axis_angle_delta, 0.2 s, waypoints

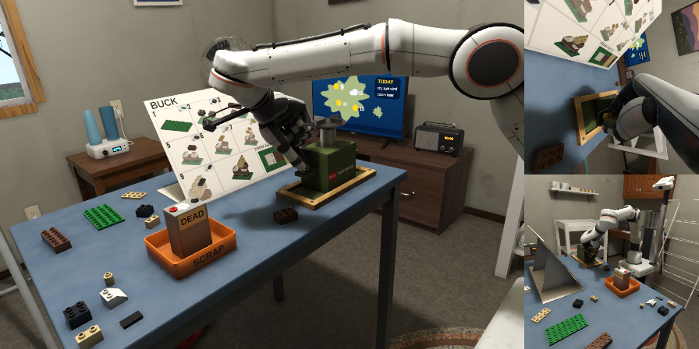R 617 101 98, -39 -31 -87, 62 -79 0, 10, tips 21 45 176, 22 88 178, 9 64 89, -15 61 79, -31 60 72. Base. Camera 70 690 398, 71 -60 -37, -67 -74 -9

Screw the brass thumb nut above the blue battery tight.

position: -0.3 0.0 0.0; rotation: 0.00 0.01 1.00 16.3; gripper: 1.2; thumb: 0.0 -0.1 0.0; index: 0.0 0.1 0.0; middle: 0.0 0.0 0.1; ring: 0.0 0.0 0.0; little: 0.1 0.0 0.0
base: 0.0 0.0 0.0
